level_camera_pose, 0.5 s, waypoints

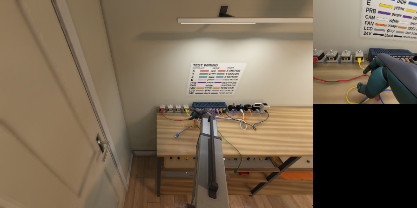R 268 771 777, -45 87 22, 42 -1 91, 14, tips 15 25 122, 15 70 123, 6 36 86, -8 31 78, -18 32 70. Base. Camera 1704, 0 64 77, 100 0 0
R567693444455587522542499591014t500500500i500500500m500500500r500500500l500500500 B500500500

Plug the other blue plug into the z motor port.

R556694432450586492482499598014r500500499
